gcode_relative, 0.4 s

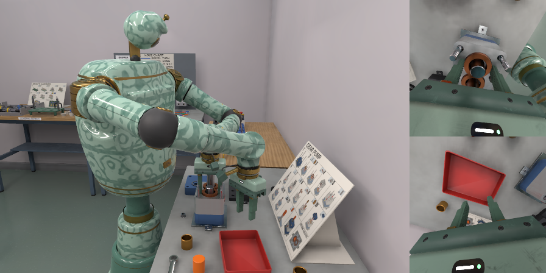R 481 -122 153, 0 0 -100, -84 54 0, 42. L 309 22 125, -1 3 -100, -95 -31 0, 59. Base. Camera 657 -895 621, -36 89 -28, 93 37 0

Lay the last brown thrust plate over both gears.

T2 G91 G1 X0.2 Y0.5 Z-0.9 A0.0 B0.0 C0.0 S69.0
